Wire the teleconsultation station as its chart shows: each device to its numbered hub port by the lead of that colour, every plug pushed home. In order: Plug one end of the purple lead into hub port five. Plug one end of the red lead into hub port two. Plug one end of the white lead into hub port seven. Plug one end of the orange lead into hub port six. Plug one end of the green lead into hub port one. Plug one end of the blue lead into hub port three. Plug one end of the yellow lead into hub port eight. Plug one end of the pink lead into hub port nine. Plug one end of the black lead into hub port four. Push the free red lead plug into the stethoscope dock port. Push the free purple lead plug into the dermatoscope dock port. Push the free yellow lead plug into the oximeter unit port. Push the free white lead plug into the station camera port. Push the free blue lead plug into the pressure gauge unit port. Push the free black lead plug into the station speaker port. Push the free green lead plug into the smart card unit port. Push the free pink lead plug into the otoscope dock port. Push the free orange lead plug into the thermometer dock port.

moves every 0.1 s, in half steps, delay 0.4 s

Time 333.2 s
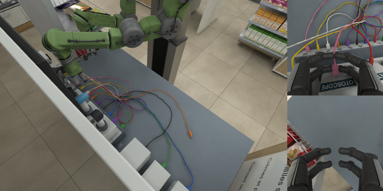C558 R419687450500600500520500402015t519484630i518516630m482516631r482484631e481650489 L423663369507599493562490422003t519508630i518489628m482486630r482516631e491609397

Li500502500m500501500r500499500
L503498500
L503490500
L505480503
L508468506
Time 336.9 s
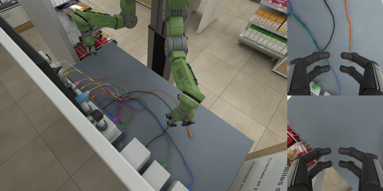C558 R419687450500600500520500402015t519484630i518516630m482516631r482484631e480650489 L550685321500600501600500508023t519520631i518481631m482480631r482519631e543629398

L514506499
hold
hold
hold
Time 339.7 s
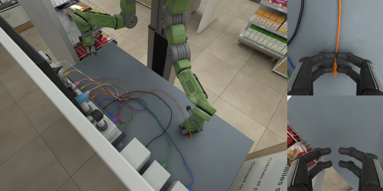C558 R419687450500600500520500402015t519484630i518516630m482516631r482484631e480650489 L566706318500600500598500521000t519508630i518494630m482490629r482510629e547635392

L501466502
L498454504
L474440506500508500500
L444432510500516500500
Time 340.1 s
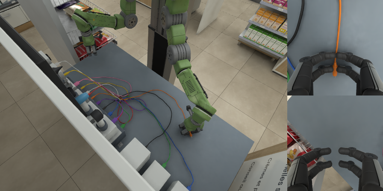C558 R419687450500600500520500402015t519484630i518516630m482516631r482484631e480650489 L566705318500600500598500521000t519508630i518494630m482490629r482510629e547635392

L422428512500520500500
L413430514500520500500
L411430511501520502500
L411432511501522502500
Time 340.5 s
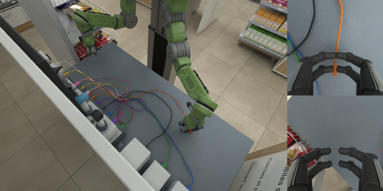C558 R419687450500600500520500402015t519484630i518516630m482516631r482484631e480650489 L562695319500600500599500517000t519508630i518494630m482490629r482510629e547633394

L411432511501522502500
L412432513503522500500
L411430511503522500500
L408432511501522502500
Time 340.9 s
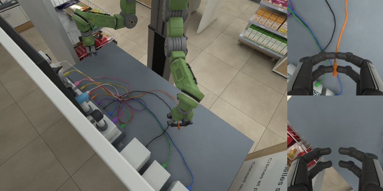C558 R419687450500600500520500402015t519484630i518516630m482516631r482484631e480650489 L544680321500600499600500503000t519508630i518494630m482490629r482510629e543629398

L405438511501520502500
L404448512501520502500
L401466524501522502500
L400484538501522502500e477486503
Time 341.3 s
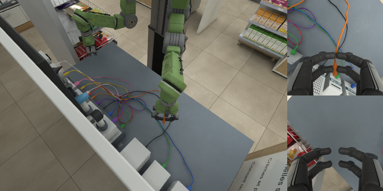C558 R419687450500600500520500402015t519484630i518516630m482516631r482484631e480650489 L526666323501600499599499487000t519508630i518494630m482490629r482510629e540623397

L400494546500520503500
L401498553500520503500
L402498554500522503500
L402500554501522502500
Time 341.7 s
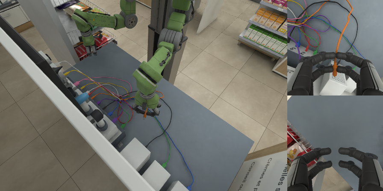C558 R419687450500600500520500402015t519484630i518516630m482516631r482484631e480650489 L505657326501600500596499471000t519508630i518494630m482490629r482510629e534617394

L403500551501520502500
L404502547501520502500
L424514524501526502500
L449528495500530503500
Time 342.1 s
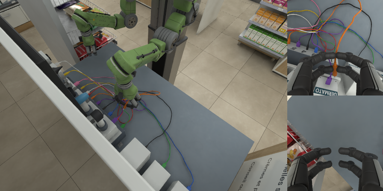C558 R419687450500600500520500402015t519484630i518516630m482516631r482484631e480650489 L483657337501600499590499457000t519508630i518494630m482490629r482510629e529617395

L469532481500528503500
L479526478500524503500
L490516485500514503500
hold
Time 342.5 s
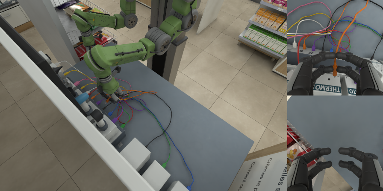C558 R418687450500600500520500402015t519484630i518516630m482516631r482484631e480650489 L465659344501600500581499442000t519508630i518494630m482490629r482510629e521617394

hold
hold
hold
L503500500
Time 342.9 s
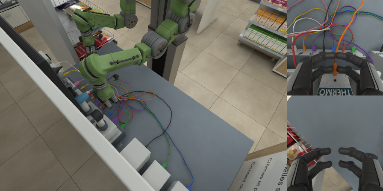C558 R419687450500600500520500402015t519484630i518516630m482516631r482484631e480650489 L461664340500600500573500431000t519508630i518494630m482490629r482510629e517619390

hold
hold
hold
hold
hold
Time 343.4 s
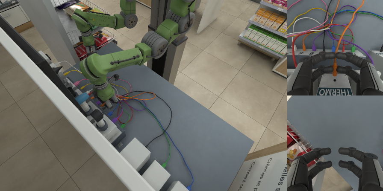C558 R419687450500600500520500402015t519484630i518516630m482516631r482484631e480650489 L461664340500600500573500431000t519508630i518494630m482490629r482510629e517620390

hold
L496498495
L491498489
L488498489
L491498492
L495498494
L496498495
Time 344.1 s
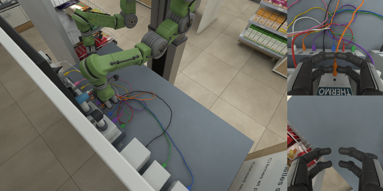C558 R419687450500600500520500402015t519484630i518516630m482516631r482484631e480650489 L461664339500600500573500431000t519508630i518494630m482490629r482510629e517619390

L497498497
hold
hold
L495496494
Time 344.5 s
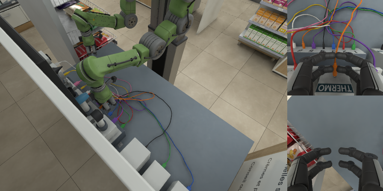C558 R419687450500600500520500402015t519484630i518516630m482516631r482484631e480650489 L459664337500600500573500431000t519508630i518494630m482490629r482510629e514619388

L492496491
L491496489
L490496488
L489496486
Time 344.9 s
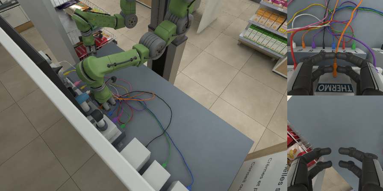C558 R419687450500600500520500402015t519484630i518516630m482516631r482484631e480650489 L459664337500600500573500431000t519508630i518494630m482490629r482511629e514619387

L489496486
hold
hold
L499496498
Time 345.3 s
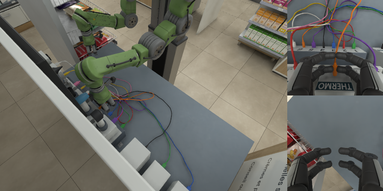C558 R419687450500600500520500402015t519484630i518516630m482516631r482484631e480650489 L458664336500600500573500432000t519508630i518494630m482490629r482511629e513618386

L505496503
L504498505
L504498505
hold
